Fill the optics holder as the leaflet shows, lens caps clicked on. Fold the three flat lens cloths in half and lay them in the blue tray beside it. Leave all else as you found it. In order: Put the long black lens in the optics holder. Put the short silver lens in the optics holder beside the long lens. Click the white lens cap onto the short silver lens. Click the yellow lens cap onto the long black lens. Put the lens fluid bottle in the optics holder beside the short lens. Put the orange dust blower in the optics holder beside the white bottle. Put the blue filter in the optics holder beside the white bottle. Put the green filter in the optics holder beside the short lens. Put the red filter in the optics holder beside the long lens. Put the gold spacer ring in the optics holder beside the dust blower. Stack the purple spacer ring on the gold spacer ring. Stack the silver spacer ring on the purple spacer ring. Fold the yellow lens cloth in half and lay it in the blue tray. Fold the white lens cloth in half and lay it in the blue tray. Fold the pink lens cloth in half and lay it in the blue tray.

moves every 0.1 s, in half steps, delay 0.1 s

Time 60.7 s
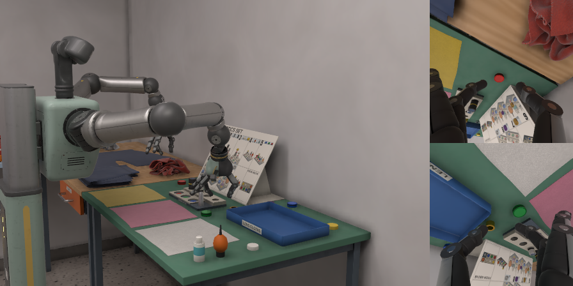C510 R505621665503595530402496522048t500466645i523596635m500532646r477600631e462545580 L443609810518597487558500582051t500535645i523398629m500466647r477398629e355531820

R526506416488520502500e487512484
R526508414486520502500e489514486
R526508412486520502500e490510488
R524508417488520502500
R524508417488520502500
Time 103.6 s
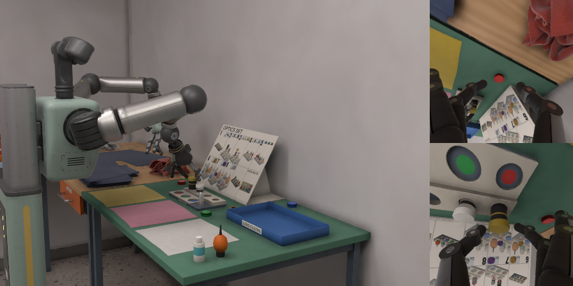C510 R474625752534585541423500564055t500461645i523597634m500534647r477597634e478536660 L443609810518597487558500582051t500535645i523398629m500466647r477398629e355531820

Rt500502500i500504497r500504497
hold
Ri500501499r500501499
Ri500501499
Ri500502498r500502498
hold
R500496498 L499496496
R500486498e498486502 L500486498e506486499
R498474498e498472502 L500472498e506472499
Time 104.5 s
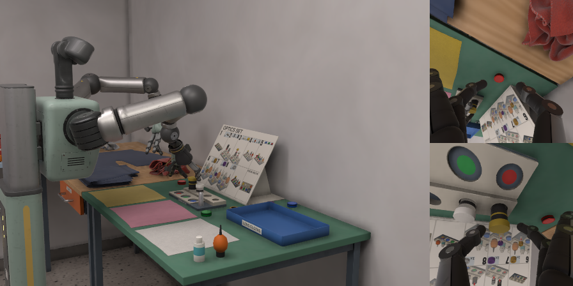C510 R474625752534585541424500564056t500462645i523601631m500536647r477601631e478535660 L443609810518597487558500582051t500535645i523398629m500466647r477398629e355530819

R497462496e500464502 L499460496e506462499
R497452496e500458500 L497452496e506456499
R500442498e500452498 L497442496e506452497
R500448498e500456500 L499448496e506456497
R500456498e500462502 L500456498e508460499
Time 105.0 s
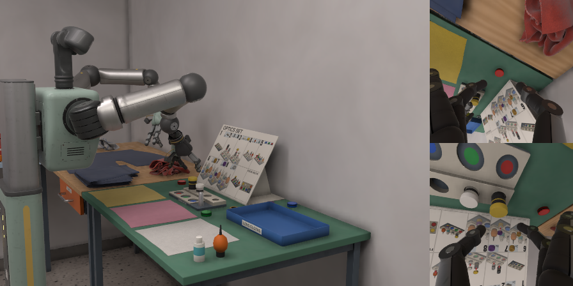C510 R474613752534585541423500564056t500462645i523601631m500536647r477601631e478523659 L442596810518597487558500582051t500535645i523398629m500466647r477398629e355518819

R500460498e500462502 L500460498e508460499
R500458498e500462500 L500458498e506460499
R499460496e500464500 L499460496e506462499
R499458496e500464500 L499458496e506460499
R499460496e500464502 L497458496e506460499
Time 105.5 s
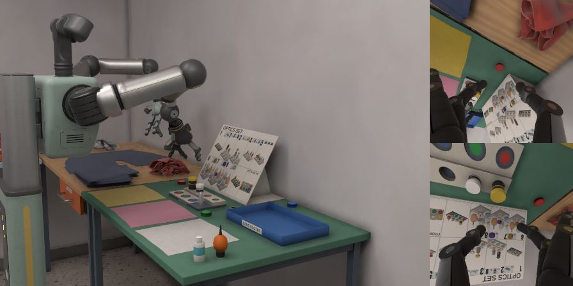C510 R474603752534585541423500564056t500462645i523601631m500536647r477601631e478514660 L443587810518597487558500582051t500535645i523398629m500466647r477398629e355510819

R500460498e500464502 L500458498e506460499
R500460498e500464502 L500460498e508462499
R498460498e500464502 L499460496e508462499
R497460496e500464502 L497460496e506462499
R499460496e500464502 L497460496e506462499
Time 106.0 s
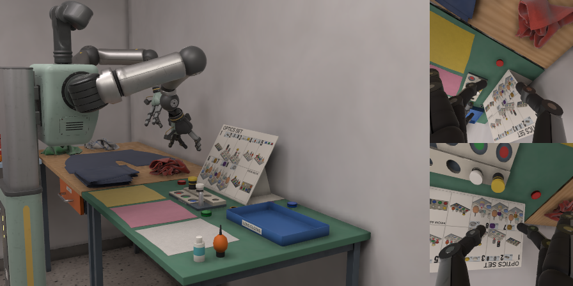C510 R474591752534585541423500564056t500462645i523601631m500536647r477601631e478501660 L443575810518597487558500582051t500535645i523398629m500466647r477398629e355497819

R499466496e502468502 L499466496e508466501
R500476498e503476504 L500476498e508472501
L500490498
hold
hold
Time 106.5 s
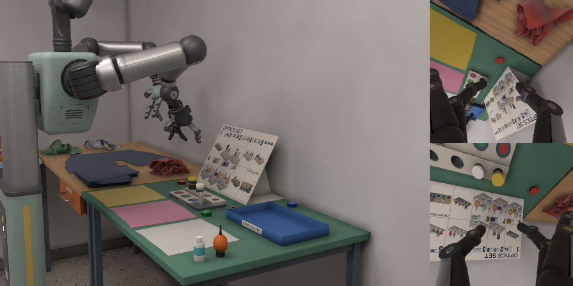C510 R474586752534585541424500564056t500462645i523601631m500536647r477601631e478496660 L443569810518597487558500582051t500535645i523398629m500466647r477398629e355491820

hold
hold
R503502459498504502500i500502498m500499500r500502498
R507508424497506505500t500504499i500501499m500494499r500501499
R510510407495508507500t500501500i500503497m500499500r500503497
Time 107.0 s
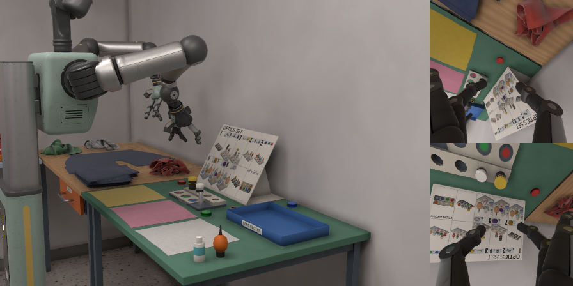C510 R475587744534586539425500566054t500463645i523600631m500534646r477600631e480496654 L442569811519597487558500582051t500535645i523398629m500466647r477398629e355491820

R510510407495508507500e510500429
R509512409495508505500e507498432
R509512411495508505500
R509510411495508505500
R509512409495508505500
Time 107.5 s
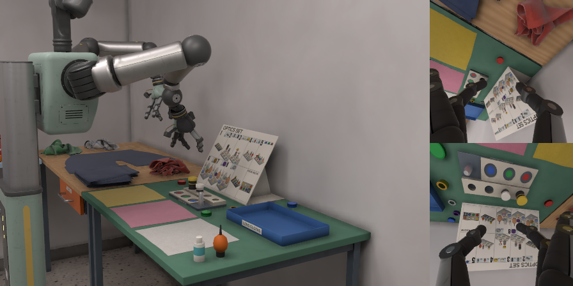C510 R478590720532589532430499572054t500463645i523600631m500535647r477600631e482497633 L443569810518597487558500582051t500535645i523398629m500466647r477398629e355491820

R509512411495508505500
R509510411495508507500e490512417
R509510413495508507500e484508420
R509510413495508505500
R507512413495508505500
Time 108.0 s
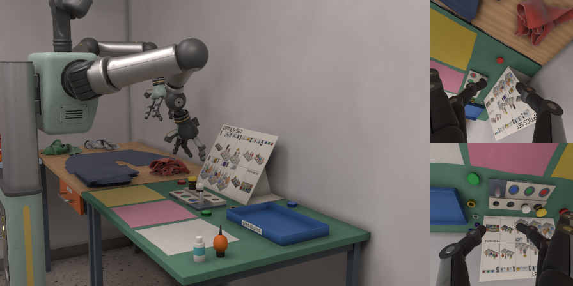C510 R481593696529592526436498577054t500463645i523600631m500535647r477600631e479501610 L443569810518597487558500582051t500535645i523398629m500466647r477398629e355491819

R509512411495508505500
R509512411495508505500
R509510413495508505500
R509510413495508505500
R509512411495508505500
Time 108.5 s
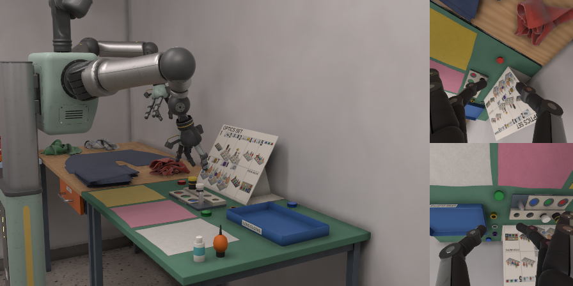C510 R484597672526594520442499581054t500463645i523600631m500535647r477600631e468509587 L443569810518597487558500582051t500535645i523398629m500466647r477398629e355491819

R509512411495508507500
R509512411495508507500
R508510415495508505500
R505512414494508503500
R505512414494506503500
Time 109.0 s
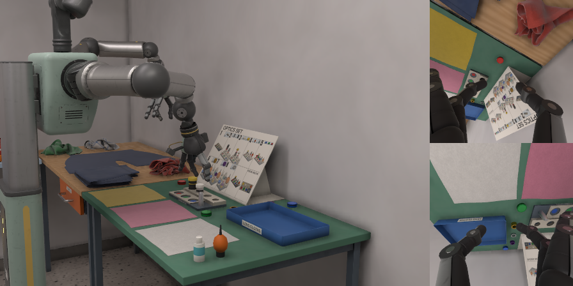C510 R487600648522596515447499585054t500463645i523600631m500535647r477600631e452519568 L443569810518597487558500582051t500535645i523398629m500466647r477398629e355491819

R501512411496506503500
R495510414498504502500
R493512410e423524463
R491512412498502500500e423504465
R489512411e422492469
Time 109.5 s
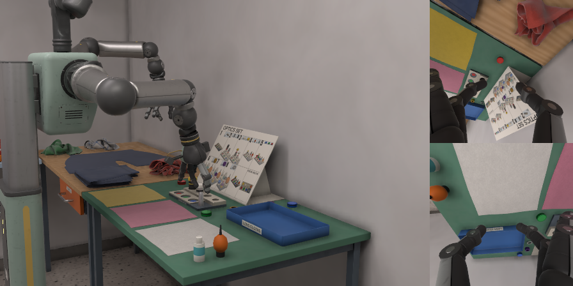C510 R487604624521597513450499587054t500463645i523600631m500535647r477600631e430526556 L443569810518597487558500582051t500535645i523398629m500466647r477398629e355491819

R489510413e425488474
R489510415
R487512413
R489512411
R487512415
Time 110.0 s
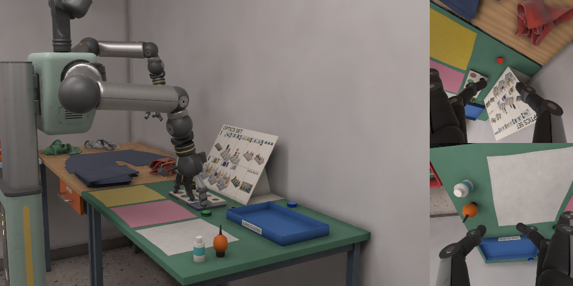C510 R484607600521597513450499587054t500463645i523600631m500535647r477600631e409525550 L443569810518597487558500582051t500535645i523398629m500466647r477398629e355491819

R487512415e451506496
R491516424
R497520436
R501526449
R508528464
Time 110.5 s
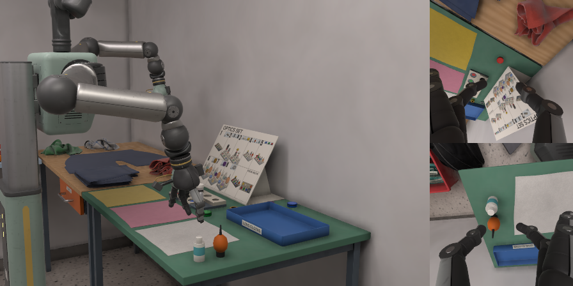C510 R484613581521597513450499587054t500463645i523600631m500535647r477600631e400525550 L443569810518597487558500582051t500535645i523398629m500466647r477398629e355491819

R510528478
R510524486
R507516493e508506501 L496498501
R504510497e506510501
R500504498
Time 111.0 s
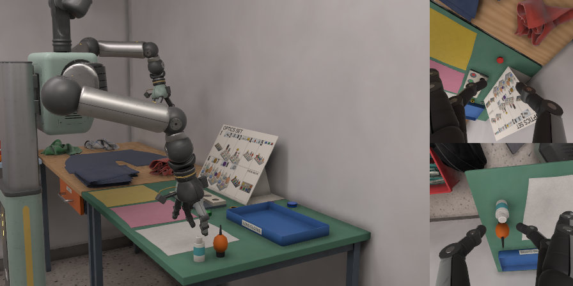C510 R486619577521597512450499587054t500463645i523600631m500535647r477600631e403526550 L443569810518597487558500582051t500535645i523398629m500466647r477398629e355491819

hold
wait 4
R496498503
R497498505
R496498503
hold
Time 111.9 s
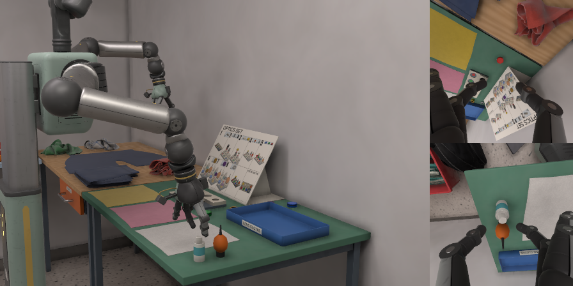C510 R486619577521597512450500587054t500463645i523600631m500535647r477600631e403526550 L443569810518597487558500582051t500535645i523398629m500466647r477398629e355491819

hold
R498510502
R498524502
R498530502
R499530504
R499526504
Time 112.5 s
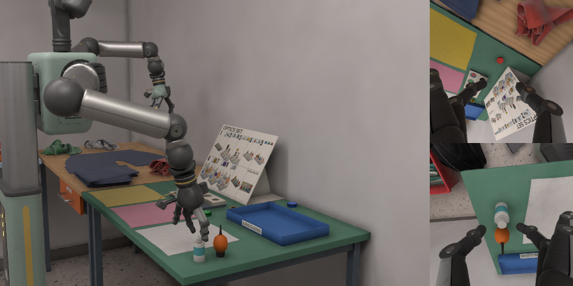C510 R486625578521597512450500587054t500463645i523600631m500535647r477600631e405527550 L443569810518597487558500582051t500535645i523398629m500466647r477398629e355491819

R496524503
R496520501
R498516500
R498512500
R498506500e504508501
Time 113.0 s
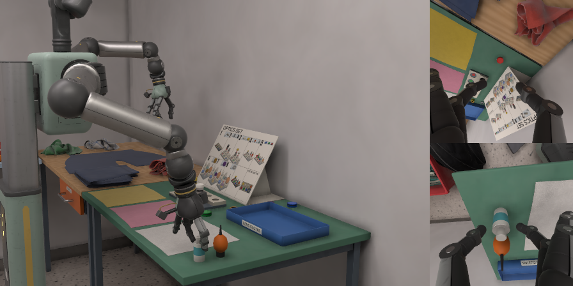C510 R486631578521597512450500587054t500463645i523600631m500535647r477600631e407527550 L443569810518597487558500582051t500535645i523398629m500466647r477398629e355491819

hold
hold
hold
Rt500502500i500502498m500498500r500502498
Rt500505500m500495500
hold
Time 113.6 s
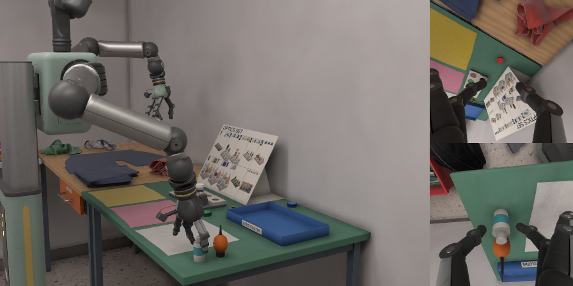C510 R486632578521597512450500587050t500465645i523600632m500533647r477600632e407528550 L443569810518597487558500582051t500535645i523398629m500466647r477398629e355491819

Rt500505500i500503497m500495500r500503497
Rt500505500m500495500
Rt500505500m500495500
Rt500505500m500495500
Rt500505500m500495500
